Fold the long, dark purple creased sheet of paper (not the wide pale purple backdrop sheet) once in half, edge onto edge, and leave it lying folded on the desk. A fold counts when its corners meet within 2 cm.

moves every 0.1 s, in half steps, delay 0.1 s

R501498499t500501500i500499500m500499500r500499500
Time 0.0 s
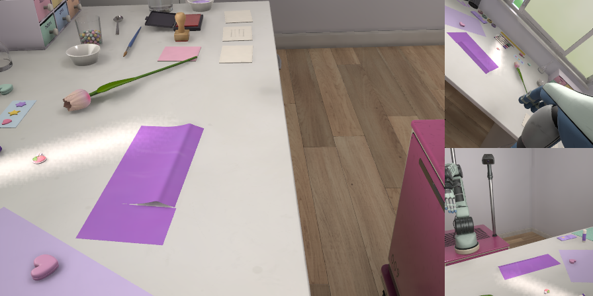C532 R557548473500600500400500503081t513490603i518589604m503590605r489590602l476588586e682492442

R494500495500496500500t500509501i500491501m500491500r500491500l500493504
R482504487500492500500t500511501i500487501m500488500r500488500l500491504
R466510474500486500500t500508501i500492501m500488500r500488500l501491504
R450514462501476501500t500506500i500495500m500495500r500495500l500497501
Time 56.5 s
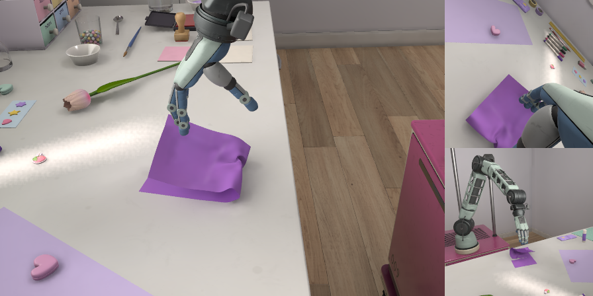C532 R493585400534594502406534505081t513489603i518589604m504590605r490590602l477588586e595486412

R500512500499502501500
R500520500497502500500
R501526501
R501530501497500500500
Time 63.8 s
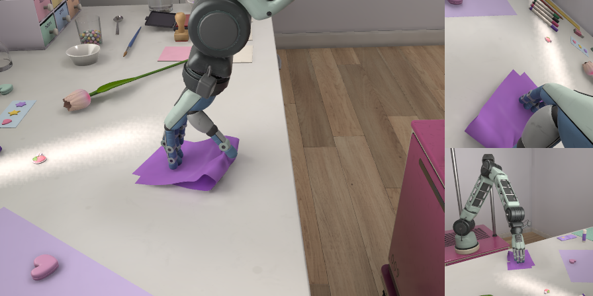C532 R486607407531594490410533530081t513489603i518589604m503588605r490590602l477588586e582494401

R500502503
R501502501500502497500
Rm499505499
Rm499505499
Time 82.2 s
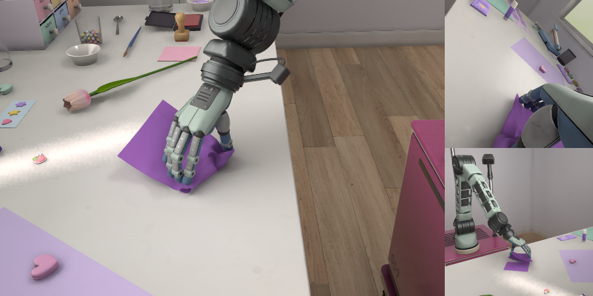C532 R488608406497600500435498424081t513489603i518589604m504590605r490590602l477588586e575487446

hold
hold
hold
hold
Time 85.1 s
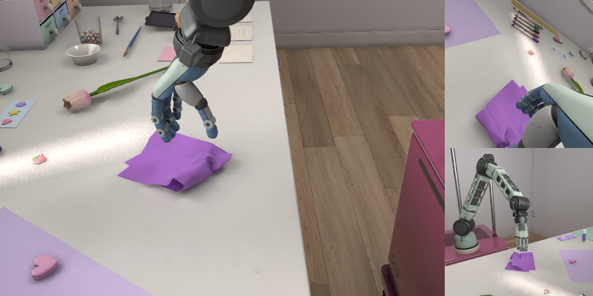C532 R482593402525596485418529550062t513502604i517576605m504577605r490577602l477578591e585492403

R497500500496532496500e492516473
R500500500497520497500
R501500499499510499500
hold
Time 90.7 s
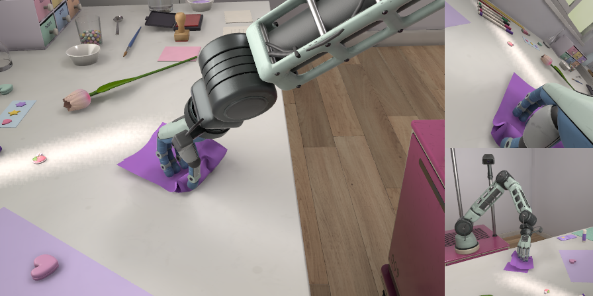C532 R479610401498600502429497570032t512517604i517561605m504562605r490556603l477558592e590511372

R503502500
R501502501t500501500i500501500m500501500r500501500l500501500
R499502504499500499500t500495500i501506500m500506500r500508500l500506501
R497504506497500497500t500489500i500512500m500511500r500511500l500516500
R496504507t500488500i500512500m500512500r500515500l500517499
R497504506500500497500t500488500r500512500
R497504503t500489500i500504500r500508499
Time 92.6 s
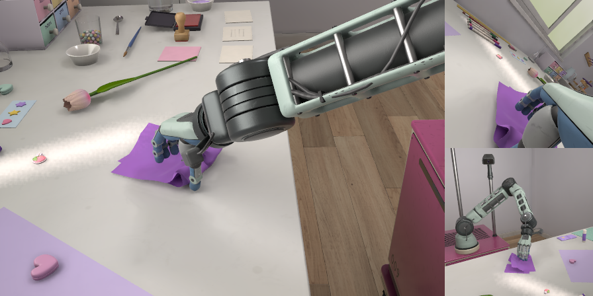C532 R477608403483597518431475568060t513501605i517573605m503575605r490569602l477571592e597524357

Rt500506500i500499500m500499500
Rl500499500
R501502501i500499500r500499500
R501496501t500505500i500498500m500498500r500498500l500498500
R501486501497500500500i500497500m500498500r500497500l500498500
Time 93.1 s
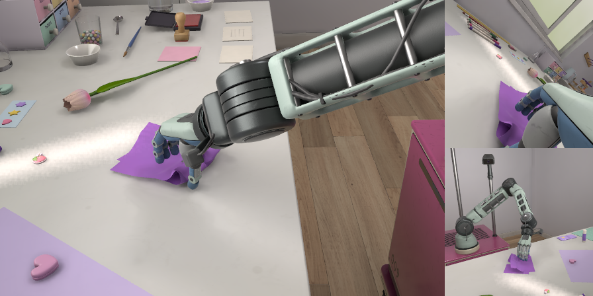C532 R477608403483597518431475568054t512506605i517571605m503574605r490569602l477570592e597524357

R504470501493502496500t500504500m500497500l500498500
R507460504491504492500t500503500i500497500m500497500r500497500l500497500
R510462509488508489500t500503500i500497500m500495500r499500500l500500499
R511468515487510488500i500499500m500499500r500498500l500498500
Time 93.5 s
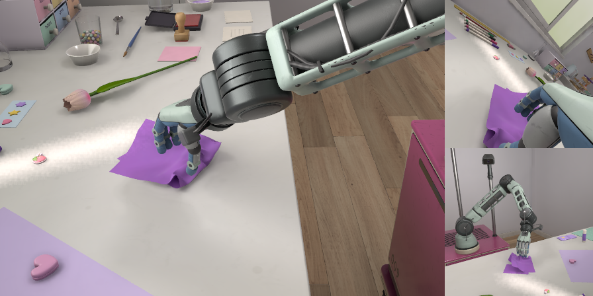C532 R478602403488599512432483571046t513510605i517568605m504570605r490566602l477567592e597515365

R509476517488512489500t500505500i500497500m500499500r500498500l500498500
R508484515490512491500t500502500i500499500r500501500l500501500
R507490510493508493500t500504500i500497500m500498500r500502500
R506494508496506496500t500499500i500501500
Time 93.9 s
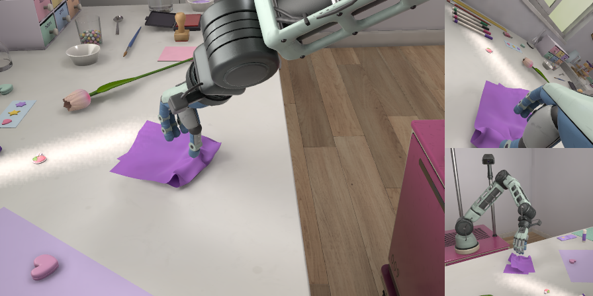C532 R480598406496600505437494577041t513514605i517566605m504569605r489566602l477568592e595509372

Rm500498500
Rt500498500
hold
R501496501
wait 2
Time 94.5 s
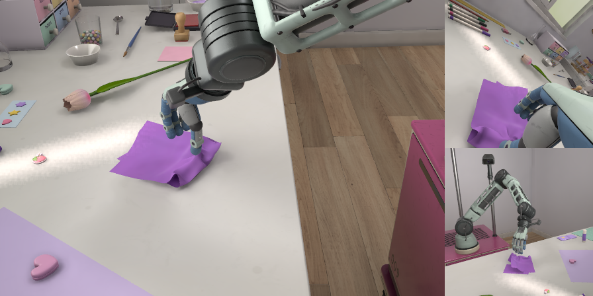C532 R480598407497600504438495578042t513512605i517567605m504567605r489567602l477568591e595509372

hold
R501496501
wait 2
R503498500t500499500r500501500l500501500
R507498495499496499500t500490500i500509500m500509500r500509500l500508500
R511498491497490497500t500482500i500517500m500517500r500517500l500515497
R518496484497486494500t500479499i500520499m500521500r500519500l500516494
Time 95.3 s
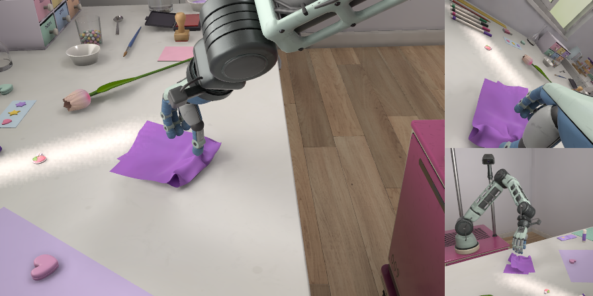C532 R482598405498600503435496576058t512504605i517575606m503575605r489575602l477577591e596507374

R525496476495482493500
R529498472494478492500i500507499r500507500l499506497
R527498473495476490500r500504500
R526498475495478490500m500501500
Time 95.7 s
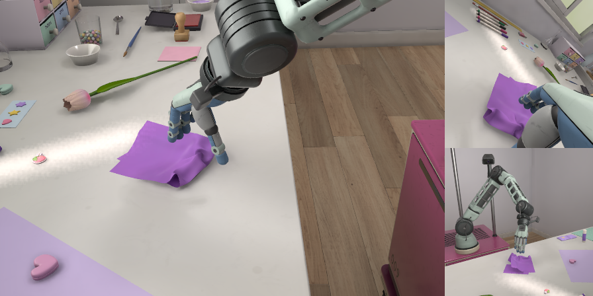C532 R487598400504600500424503565081t512490603i517588605m503589605r489589602l477586587e599500381

R527500473497478492500
R520510481498484493500
R512520490498490496500
R507524495
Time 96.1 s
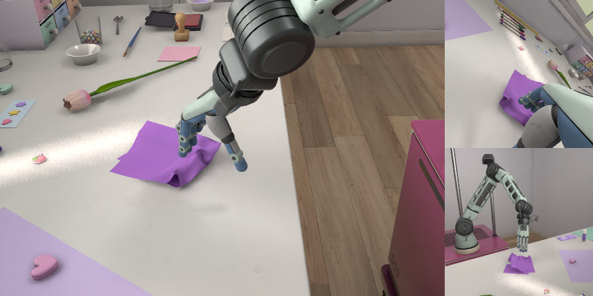C532 R491600395509600499417508555081t512490603i517588605m503590605r489590602l476588586e600497386

R504522498
R501522501
R501522501
R500518500
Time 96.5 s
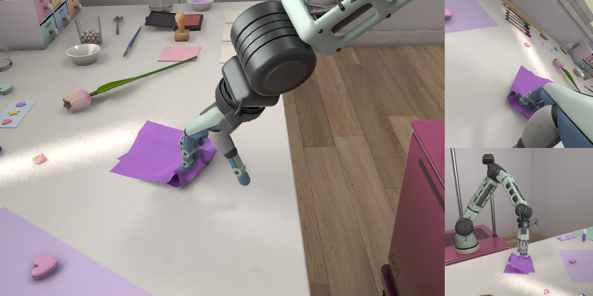C532 R491606395509600499417509555081t512490603i517588605m503590605r489590602l476588586e598499384

R500516500
R501514501
R503512500
R503510500
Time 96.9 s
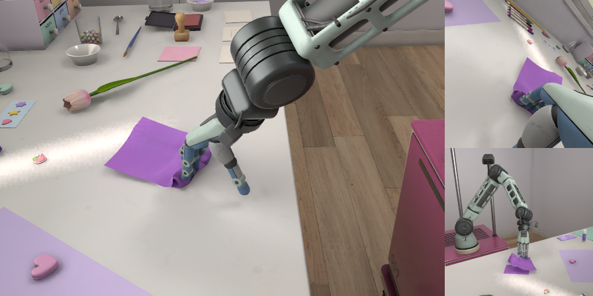C532 R491609395509600499417508555081t512490603i517588605m503589605r489591602l476588586e597500382

R503508500
R501508501499500499500r500499500
hold
hold
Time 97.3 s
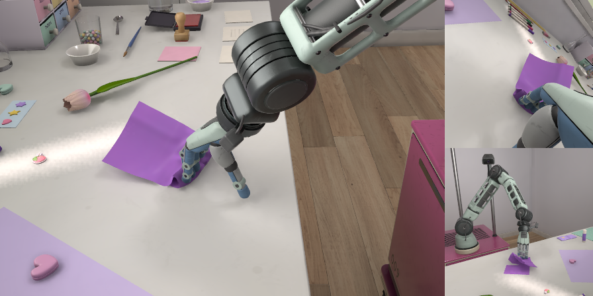C532 R491610395509600499417508555081t512490603i517587605m503589605r490589602l476588586e596501381

hold
Ri501503499m501501501
Rr500501500
Ri501503499
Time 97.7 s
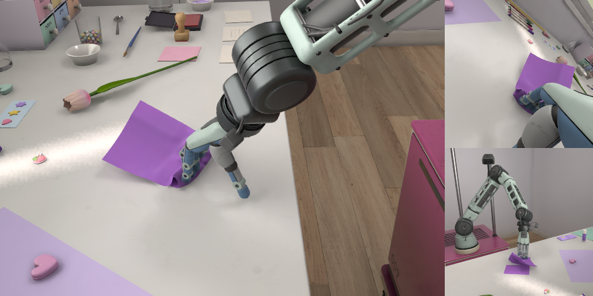C532 R491610395508600499417507555081t512490603i518589604m503589605r490589602l476588586e597501381

R503500500i501502499
R504494498496500499500i500501500
R506480497493500499500i500499500
R507464498492502500500
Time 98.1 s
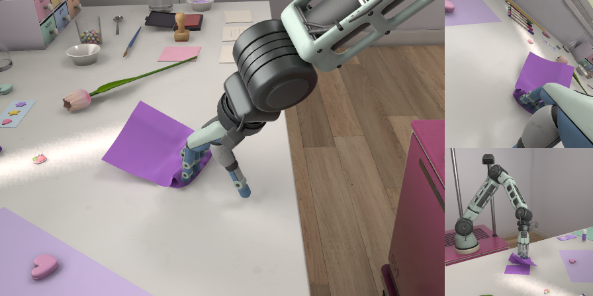C532 R492608394509600497417509555081t512490603i518589604m504590606r490590602l476588586e597499383

R510456501492502500500
R514456505491502498500
R516458509491506495500
R516462512491506495500
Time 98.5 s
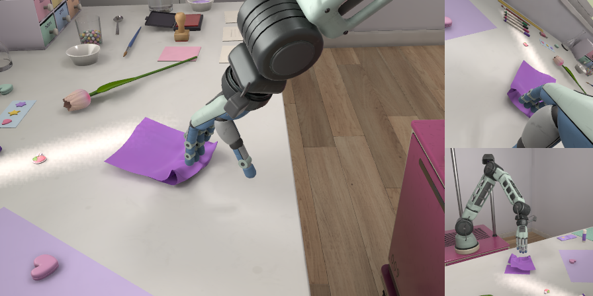C532 R494599395510599491418514556081t512490603i518589604m504590606r490590602l476588586e601493391

R513470512494506495500
R510478509496504496500
R506486505497502497500
R504494504
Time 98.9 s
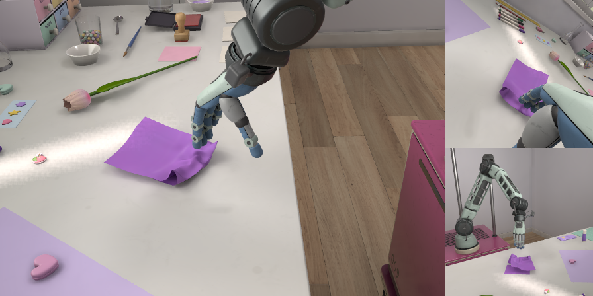C532 R496595397513598487421518558081t512490603i518589604m504590606r490590602l476588586e603490397

hold
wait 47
R494498500500502500500
R487498499501502501500
R477500501502502504500
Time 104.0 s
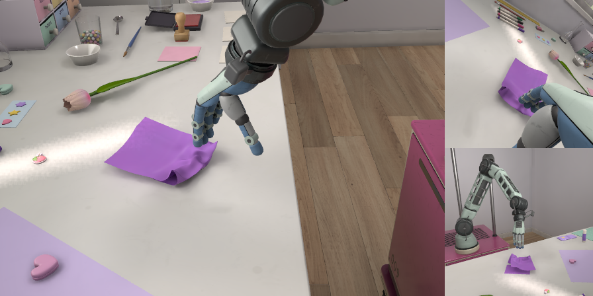C532 R495595397513598487421518559081t512490603i518589604m504590606r490590602l476588586e602491396

R469504501503504506500
R466508501503504506500
R470514500503504506500
R480522501503502506500
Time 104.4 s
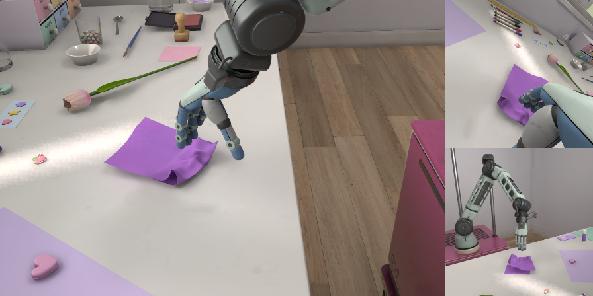C532 R488596397509599488422514561081t512490603i518589604m504590606r490590602l476588586e597495390

R489530500503500506500
R497528503500500506500
R501524501
R503518500
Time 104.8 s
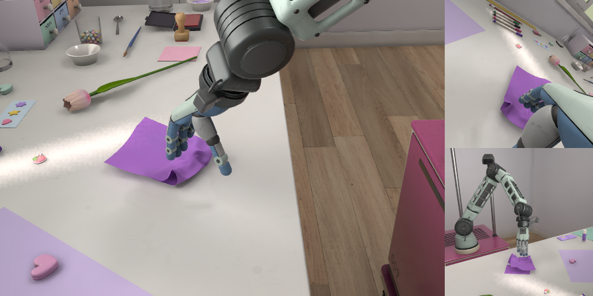C532 R486603397505599490422511562081t512490603i518589604m504590606r490590602l476588586e594498386

R503516500
R503516500
R501514501
R500512500
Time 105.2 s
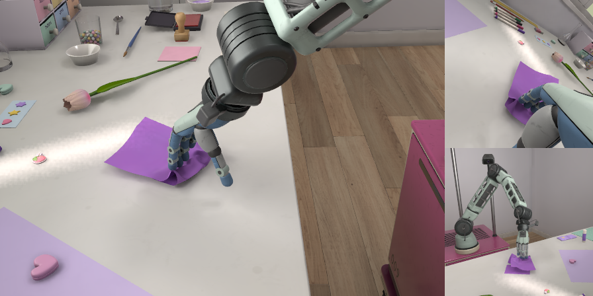C532 R486607397505599490422510562081t512490603i518589604m504590606r490590602l476588586e593500385

R501512501
R503510500m499499499
R503506500
R503506500
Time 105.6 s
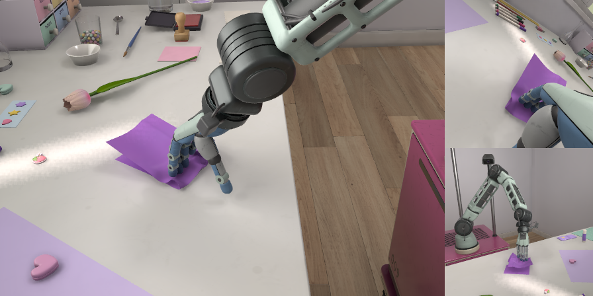C532 R486609397505599490422510562081t512490603i518589604m504590605r490591602l476588586e592500384

R503506500m500499501
hold
Rr499499500
hold
